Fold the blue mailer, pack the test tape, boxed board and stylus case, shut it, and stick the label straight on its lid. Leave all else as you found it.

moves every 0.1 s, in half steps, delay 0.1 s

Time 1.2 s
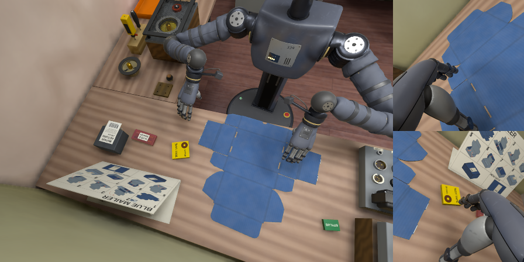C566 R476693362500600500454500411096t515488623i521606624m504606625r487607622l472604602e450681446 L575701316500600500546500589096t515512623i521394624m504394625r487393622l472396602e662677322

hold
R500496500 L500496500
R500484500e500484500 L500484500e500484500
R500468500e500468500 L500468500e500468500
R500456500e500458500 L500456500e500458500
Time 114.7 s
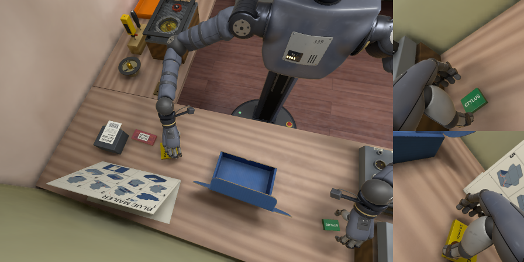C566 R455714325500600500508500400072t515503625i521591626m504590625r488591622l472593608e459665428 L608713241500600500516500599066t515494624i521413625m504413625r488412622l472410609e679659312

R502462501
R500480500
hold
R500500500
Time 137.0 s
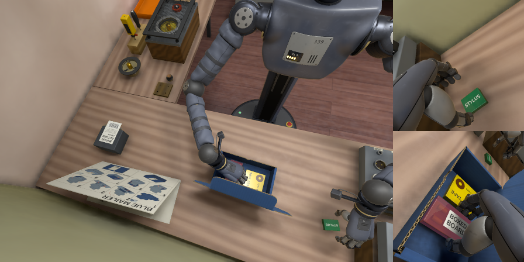C566 R516724292497599490594500467051t515516625i521582625m504582625r488582621l473578609e477680378 L608713241500600500516500599066t515494624i521413625m504413625r488412622l472410609e679659312

R499516502
R500510500t500512498i499493500m500496500r500498500
Rt500509499i500495500m500497500
Rt500503500i500498500m500499500r500499500
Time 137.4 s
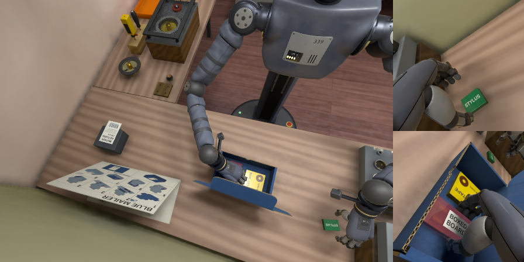C566 R516727292497599490594500467051t515515624i521582626m504582625r488582621l473578609e478681379 L608713241500600500516500599066t515494624i521413625m504413625r488412622l472410609e679659312

Rt500499500i500501500m500501500r500501500l500501500
Rt500498500i500502500m500503500r500503500l500503500
Rt500497500i500504500m500504500r500504500l500504500
hold
Rt500496500i500501500m500500499r500501500l500504500
Ri500499500m500498500r500499500l500505500
Rt500496500i500501500m500501500r500502500
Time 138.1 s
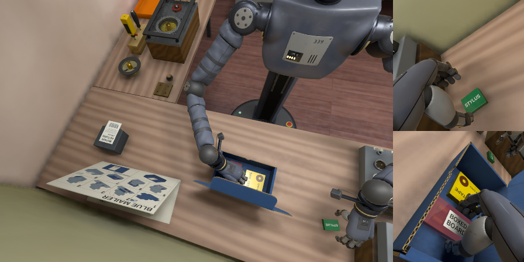C566 R516727292497599490594500466060t515511625i521586626m504586625r488586622l473583609e478681379 L608713241500600500516500599066t515494624i521413625m504413625r488412622l472410609e679659312

Rt500497500
hold
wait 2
R500482500
R502462501t500499500i500501500m500501500r500501500l500503500
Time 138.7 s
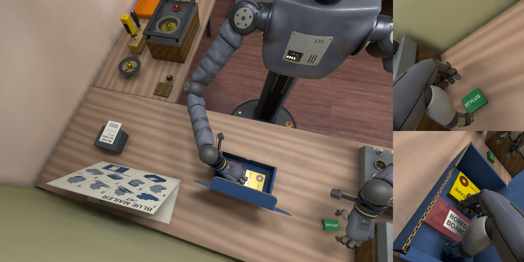C566 R516727292497599490594500466064t515507625i521587626m504587625r488587622l473587609e478681379 L608713241500600500516500599066t515494624i521413625m504413625r488412622l472410609e679659312

R501436503
R501418503t500498500i500501500m500501500
R501402505
R498400508501504498500t500499500i500501500r500499500
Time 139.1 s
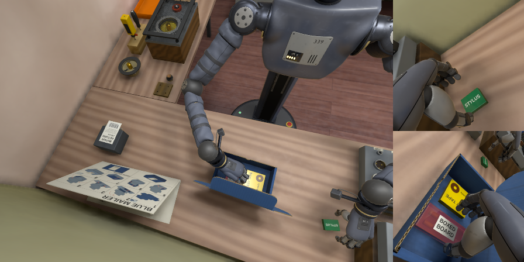C566 R516714293497599490594500466066t515506625i521587626m504587625r488588622l473590609e475678378 L608713241500600500516500599066t515494624i521413625m504413625r488412622l472410609e679659312

R484418507501514494500t500505500i500498500m500498500
R471444506502524489500t500502500r500498500l500498500
R462464506502532485500t500502500i500499500m500499500
R460474505503534483500t500507500i500496500m500497500r500498500l500498500
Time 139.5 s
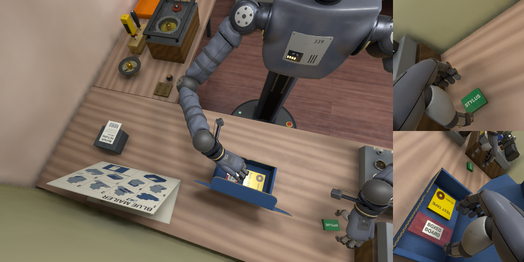C566 R513697294500600491590496457063t515508625i521586626m504586625r488587622l473589609e471673378 L608713241500600500516500599066t515494624i521413625m504413625r488412622l472410609e679659312

R460476505503534483500t500501500i500500499m500499500
R459476504502534485500t500505500i500497500m500498500r500497500l500498500
R458478505502534485500t500500499i500499500
R459476506502534485500t500506499i500496500m500498500r500497500l500497500
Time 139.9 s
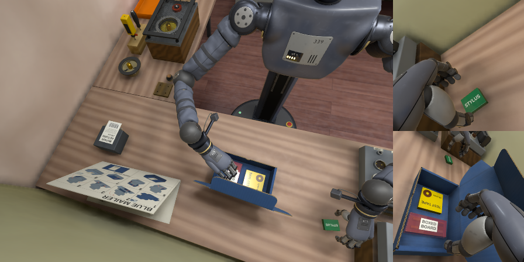C566 R505691295510599491576487436058t515511625i521585625m504585625r488585622l473587609e467673386 L608713241500600500516500599066t515494624i521413625m504413625r488412622l472410609e679659312

R459476506502534485500t500501500i500499500m500499500
R460478505504534486500t500506500i500496500m500497500r500498500l500498500
R463478504504534486500t500501500i500499500m500499500
R461478503504534486500t500506500i500496500m500498500r500497500l500498500
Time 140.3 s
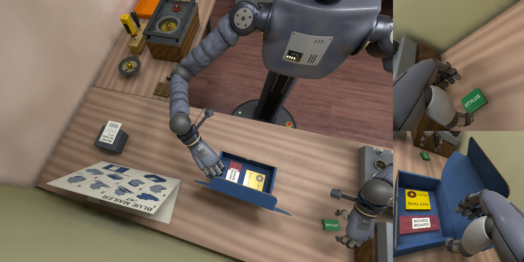C566 R497686296519598490555481419052t515515624i521582625m504583625r488582622l473584609e464672392 L608713241500600500516500599066t515494624i521413625m504413625r488412622l472410609e679659312

R461478503503532483500t500499500i500499500
R462478501505532484500i500498500m500496500r500497500l500497500
R465480501504534486500t500502500i500498500m500498500
R463480499504534486500t500501500i500497500m500496500r500497500l500497500
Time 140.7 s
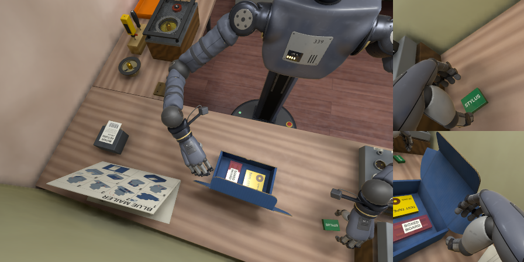C566 R489681296527595487531479407047t515517624i521579625m504581625r488579622l473582609e462671397 L608713241500600500516500599066t515494624i521413625m504413625r488412622l472410609e679659312

R463480499506534485500t500503500i500498500m500499500
R464478498506534485500t500507499i500496499m500498499r500497500l500497500
R464480498505534487500t499500500i500499500m500499500
R467480497506532485500t500504500i500497500m500498500r500497500l500497500
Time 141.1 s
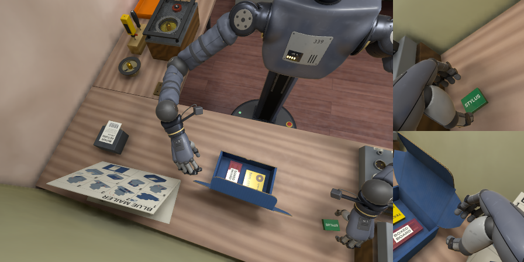C566 R481677296534593483503481402041t515520624i521576625m504578625r488576622l473578609e460669400 L608713241500600500516500599066t515494624i521413625m504413625r488412622l472410609e679659312

R468480495506532485500t500498501m500498501
R466480494506534485500t500502500i500499500m499500500r500497500l499497500
R465480496506534485500t500507499i500497500m500498500
R465480496506534485500t500501500i500500501m500498500r500497500l500497500
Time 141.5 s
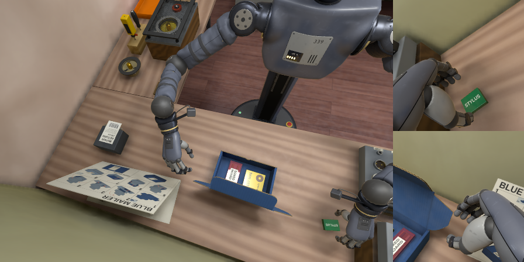C566 R474672294539590478477487404038t515522624i521573625m504576626r488573622l473575609e459667401 L608713241500600500516500599066t515494624i521413625m504413625r488412622l472410609e679659312

R468480495506534485500t500503500i500498500m500498500
R468482495506532485500t500498501i500497500m500497500l500498500
R472484496507528488500t500501500m500499500
R477486496506524490500t501507498i500495499m500498499
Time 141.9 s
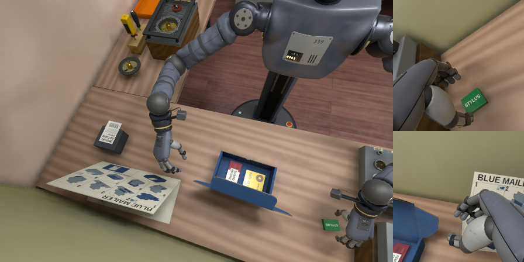C566 R467668293543586472453495412032t515525624i521571625m504574625r488571622l473573609e459666400 L608713241500600500516500599066t515494624i521413625m504413625r488412622l472410609e679659312

Rt500501500i500499500m500499500
R496498500501504498500t500498500i500501500m500497500
hold
Ri500501500
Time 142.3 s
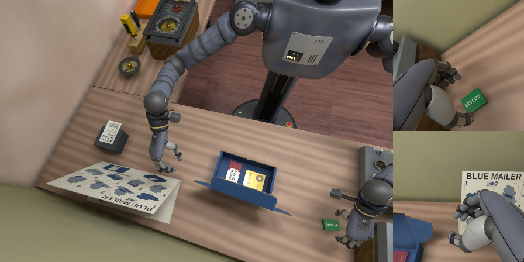C566 R464666292544585470443500418028t515527624i521568625m504571625r488570622l472572609e458665398 L608713241500600500516500599066t515494624i521413625m504413625r488412622l472410609e679659312

R502500501 L500502500t500499500i500501500r500501500l500501500
L503514499500494500500
L506530501500486500500t500498500r500502500l500502500
L508544502500484500500t501494500i500504500m500502500r500502500
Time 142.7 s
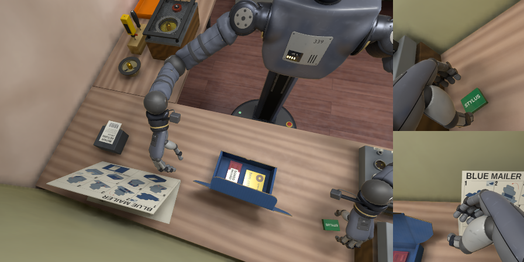C566 R464666293544585470443500418030t515524624i521569625m504570625r488570622l472572609e458665398 L608714241500600500515500599066t515493624i521413625m504413625r488413622l472411609e678660312

L507548500500484500500t500496500m500503500r500503500l500504500e489516503
L504544500500490500500t500496500m500501500r500503500l500503500
L503536499t500492500i500505500m500503500r500504500l500503500
L500528500t500499500i500501500m500500501
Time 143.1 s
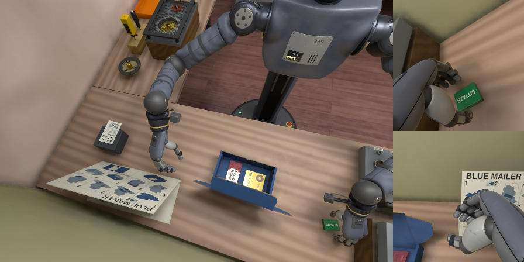C566 R464666293544585470443500418030t515524624i521569625m504570625r488570622l472572609e459665398 L610724241500600500504500600058t515489624i521417625m504415625r488416622l472415609e676663312

L500518500t500495500i500504500m500502500l500501500
L499508502t500502500i500500501m500503500
hold
L500500500i500499500
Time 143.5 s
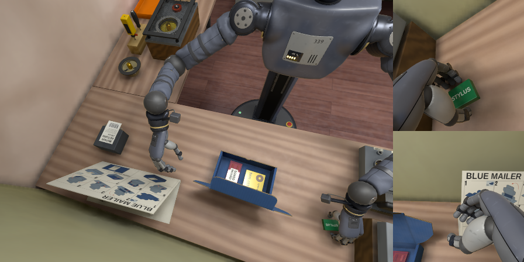C566 R464666293544585470443500418030t515524624i521569625m504570625r488570622l472572609e459665398 L610728241500600500504500600051t515485624i521420625m504417625r488418622l472416609e675665313

Lt500499500i500501500m500500499r500503500l500503500
Lt500494500i500503500m500501500
Lt500498500i500502500m500503500l500502500
Lt500496500i500502500m500502501
Lt500499500i500503500m500503500r500503500l500502500
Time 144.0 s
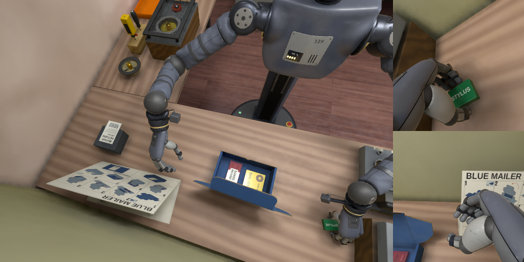C566 R464666293544585470443500418030t515524624i521569625m504570625r488570622l472572609e459665398 L610728241500600500504500600048t515483624i521421626m504419625r488421622l472419609e675665313

Lt500498500i500502500m500501500
Lt500493499i500505499m500502499
Lt500499500i500502500m500501500
Lt500495500i500504500m500502500r500503500l500503500
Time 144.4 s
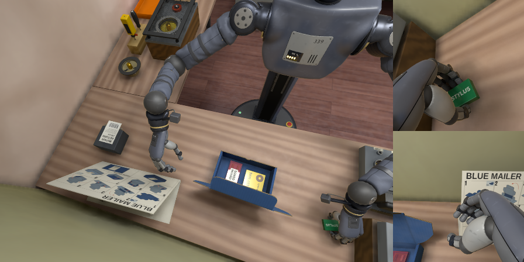C566 R464666293544585470443500418030t515524624i521569625m504570625r488570622l472572609e459665398 L610728241500600500504500600040t515479624i521425625m504422625r488424622l472421609e675665313

Lt500502500i500499500m500499500r500504500l500505500
Lt500495500i500502500m500501500r500505500l500505500
Lt501490498i500505499m500502500r500503500
Lt501486498i500507499m500504500
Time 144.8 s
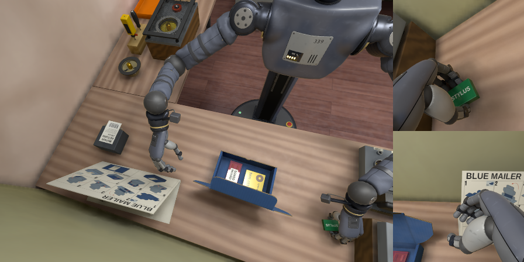C566 R464666293544585470443500418030t515524624i521569625m504570625r488570622l472572609e459665398 L610728241500600500504500600038t515478624i521426625m504423625r488427622l472426609e675665313

Lr500503499
Lt500487497i500509498m500503499r500504499l500502500
Lm500503499l500503500
hold
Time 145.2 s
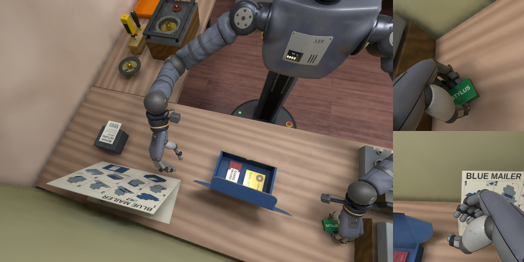C566 R464666293544585470443500418030t515524624i521569625m504570625r488570622l472572609e459665398 L610728241500600500504500600036t516477624i521426625m504426625r487427622l472427609e675665313

Li500509499
Lm500502500
hold
L500494500
L500484500
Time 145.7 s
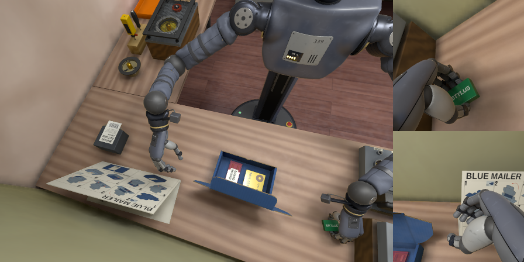C566 R464666293544585470443500418030t515524624i521569625m504570625r488570622l472572609e459665398 L610728241500600500504500600036t516477624i521427625m504426625r487427622l472429609e675665313

L500464500
L499444502
L500430500
L500424500
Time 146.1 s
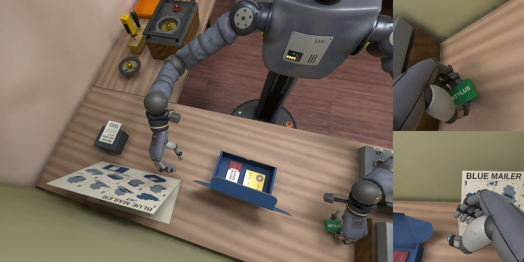C566 R464666293544585470443500418030t515524624i521569625m504570625r488570622l472572609e459665398 L610721241500600500504500600036t516477624i521427626m504426625r487427622l472429609e677663312

L500432500
L500450500e506476490
L500472500
L500488500
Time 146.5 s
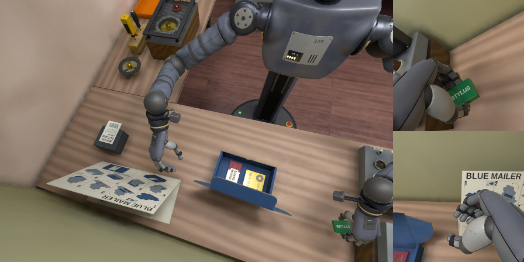C566 R464666293544585470443500418030t515524624i521569625m504570625r488570622l472572609e458665398 L610707241500600500504500600036t516477624i521427626m504426625r487427622l472429609e679658311

hold
hold
L485498510500502500500
L466498522500506500500
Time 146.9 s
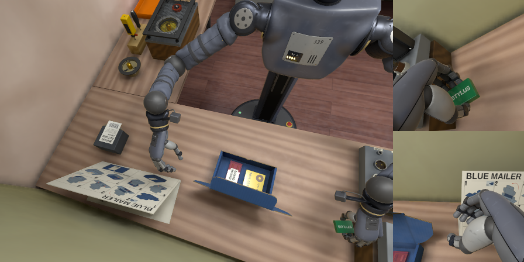C566 R464666293544585470443500418030t515524624i521569625m504570625r488570622l472572609e458665398 L610705241500600500504500600036t516477624i521427626m504426625r487427622l472429609e679657310

L442496540500510500500
L420494553500514500500
L409492561500516500500t499487497
L407490561500518500500e448512482
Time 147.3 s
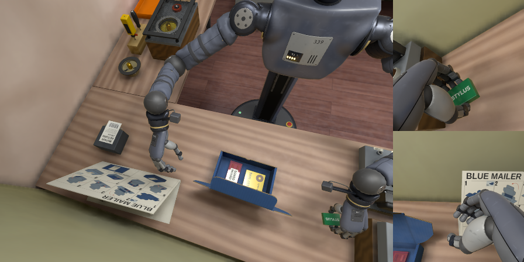C566 R464666293544585470443500418030t515524624i521569625m504570625r488570622l472572609e458665398 L598705249500600500511500599036t516477624i521427626m504426625r487427622l472429609e674659308

L406490563500518500500e442510480
L406492563500516500500e434514482
L406492563500516500500e430514485
L407492561500518500500e429512487
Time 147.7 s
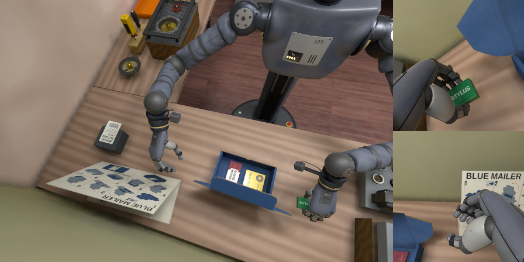C566 R464666293544585470443500418030t515524624i521569625m504570625r488570622l472572609e458665398 L577703262500600500524500597036t515477624i521427626m504426625r487427622l472429609e662663305

L406492563500518500500e425512489
L406492563500516500500e419510492
L406490563500516500500e417506496
L408494562502516501500e419506499
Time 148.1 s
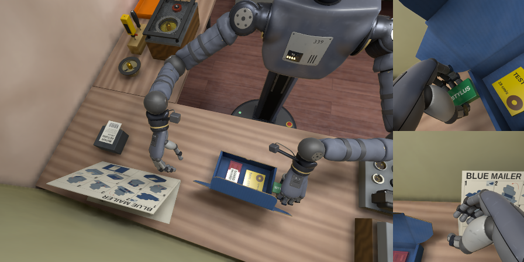C566 R464666293544585470443500418030t515524624i521569625m504570625r488570622l472572609e458665398 L557701275500600500536500593036t515477624i521427626m504426625r487427622l472429609e646665302

L418506554502516501500
L431522543500514500500
L459548523
L485568505
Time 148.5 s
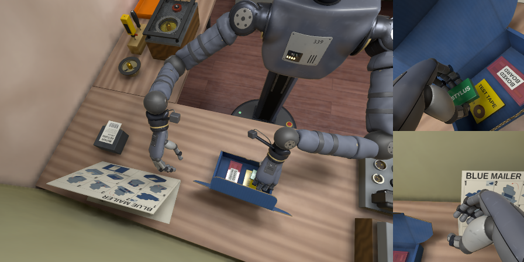C566 R464666293544585470443500418030t515524624i521569625m504570625r488570622l472572609e458665398 L538702286500600500546500589036t515477624i521427626m504426625r487427622l472429609e630667303

L499572495
L501564494e506520513
L499550497e504512509
L501536498
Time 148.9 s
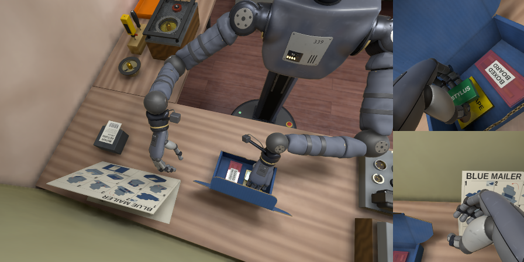C566 R464666293544585470443500418030t515524624i521569625m504570625r488570622l472572609e458665398 L536718286500600500547500588036t515477624i521427626m504426625r487427622l472429609e629673307

L500526500
L503520499
L500510500
L500504500t499490498i499507499r501502500
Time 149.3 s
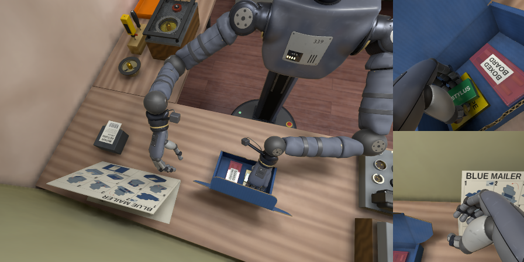C566 R464666293544585470443500418030t515524624i521569625m504570625r488570622l472572609e458665398 L536723286500600500547500588036t515477624i521427626m504426625r487427622l472429609e629674308

Lt500497500i500502500m500501500r500501500
Lt500501500i500499500m500499500r500499500l500499500
Lt500502500i500498500m500497500r500498500l500497500
Lt500502500i500497500m500497500r500497500
hold
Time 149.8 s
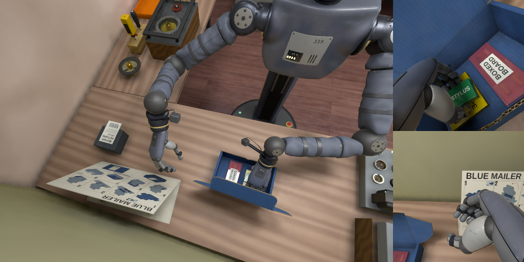C566 R464666293544585470443500418030t515524624i521569625m504570625r488570622l472572609e458665398 L536724286500600500547500588040t515479624i521425626m504424625r487426622l472428609e629675308

Lt500503500i500496500m500498500r500497500l500497500
Lt500505500i500496500r500496500l500492500
hold
Li500499500m500499500
hold
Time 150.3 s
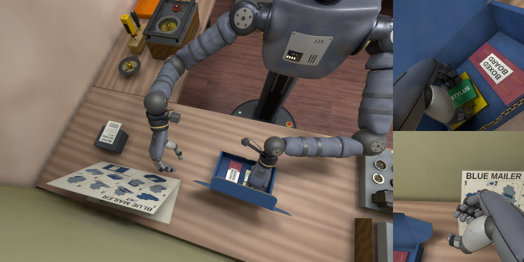C566 R464666293544585470443500418030t515524624i521569625m504570625r488570622l472572609e458665398 L536724286500600500547500588047t515484624i521421626m504422625r487421622l472420609e629675308

hold
hold
R504500498 L500484500t500501500
R506502497 L502464501m500499500r500499500l501499500
R509502496 L501438503
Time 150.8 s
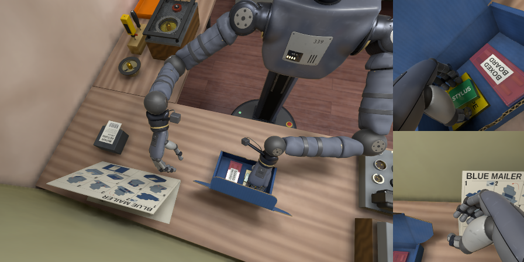C566 R464666292544585470443500418030t515524624i521569625m504570625r488570622l472572609e459665398 L536721286500600500547500588049t515485624i521421626m504421625r487421622l472419609e629674308

R510502494 L502420504t500501500
R514504492 L506404501501498503500e501462475
R520506489 L514400492501496505500t500499500r500502500l500502500e511460474
R525506485 L530414469505490515500t500494500i500503500m500501500e536472482
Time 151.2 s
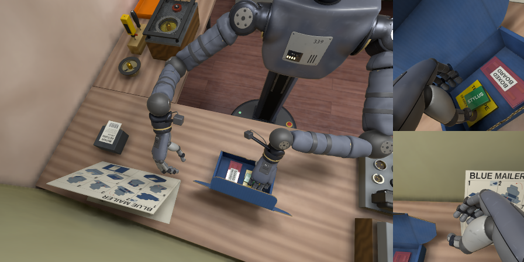C566 R467667291544585470443500418030t515524624i521569625m504570625r488570622l472572609e459666397 L537704286498600500546501589050t515486624i521421626m504420625r487420622l473418609e629669304

R528506484 L547434446509482524500t500496500i500504500m500503500r500504500l500503500e562486490
R532508481 L557446434509480528500t500497500i500502500m500501500l500503500
R532510481r500499500l500499500 L557448434509480528500t501493499i500505499m500503500r500504500l500504500
R525514480t500504500i500498500m500499500 L554446434509478528500t500501500i500501500m500501500
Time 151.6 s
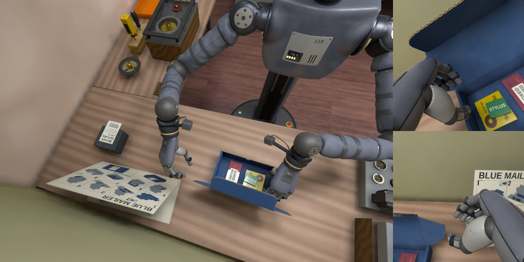C566 R473669287544585470443500418030t515524624i521569625m504570625r488570622l472572609e461668393 L547689275481598504534503594044t515482624i521424626m504422625r487424622l473421609e641665301

R519516479t500499500i500501500m500501500r500498500 L554448434509478528500t500497500i500503500r500504500l500504500
R511516481t500504500i500498500m500499500 L554448434509480528500i500502500m500503500
R508516482t500499500i500499500l500499500 L553450436509480528500t500496500i500505500m500505500r500505500l500505500
R504514486i500499500 L543462437508480526500t500496500e540492507
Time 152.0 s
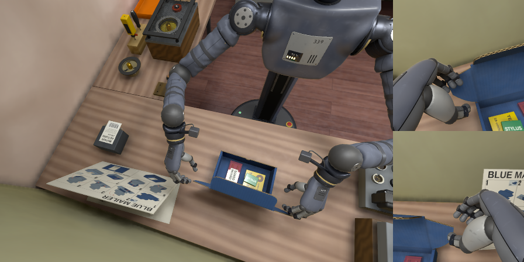C566 R477672283544585470443500418027t515526624i521568625m504569625r488569622l472571609e463670390 L558677261460591506519502598037t515478624i521428625m504425625r487428622l473426609e654664303

R502510489 L529476443506484522500t500496500i500504500m500505500r500503500l500503500e525496505
R500506493 L504498458504490514500t500501500i500501500m500502500e502502501
R500504496 L486516476t500497500i500503500
R499502497 L485514489t500499500i500501500m500502500
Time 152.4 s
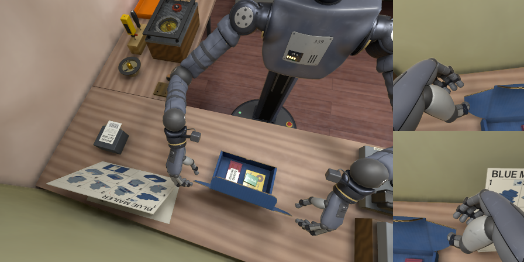C566 R477674281544585470443500418028t515525624i521568625m504568625r488568622l472570609e465670388 L562674251447585505509499600030t515476624i521431625m504430625r487431622l473429609e659663304

Lt500496500i500502500m500501500
Lt499500500i500499500m500502500
hold
R500502500t500502500i500498500m500498500r500498500l500498500 L499502502t500499500i500501500m500503500r500502500l500502500
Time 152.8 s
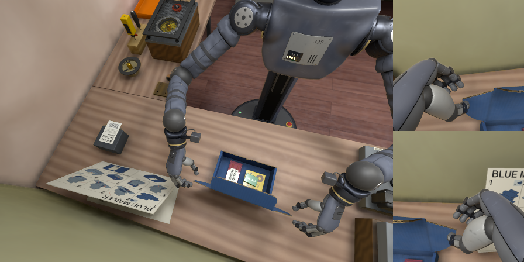C566 R477675281544585470443500418028t515525624i521568625m504568625r488568622l472570609e465671388 L561675250447585505508500600026t515473624i521433625m504431625r487431622l473429609e657663304

R504508498t501507499i500496500 L495508501t501495499i500504499m500501500
R509516496t500502500i500497500m500497500r500497500l500497500 L489514503t500497500i500503500m500503500r500504500l500503500
R514522496t500506499i500497499r500497500l500497500 L487522506t501493498i500504499l500503500
R516526496t501517495i500491497m500495498r499495500l500495500 L486526508t502482495i500509498m500505499r500505500l500505500
